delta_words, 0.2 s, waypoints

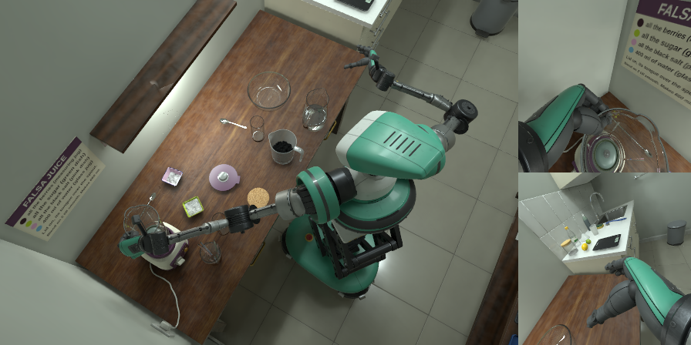R 343 1466 1107, -74 50 45, 53 1 85, 96, tips 15 -12 123, 21 106 124, 4 106 125, -13 107 122, -28 104 102. L -523 1443 344, -31 76 57, 83 -8 55, 0, tips 15 -40 124, 21 -51 126, 4 -50 125, -12 -47 121, -28 -49 109. Base. Camera 1794, -4 93 37, 100 4 0

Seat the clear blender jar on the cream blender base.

R right 1 down 1 away 1 tipaway 0t500500500i500500500m500500500r500500500l500500500 L left 2 down 20 near 24 cw 1 tipright 1t509447457i496534478m502518489r501508495l500500500 B500500500
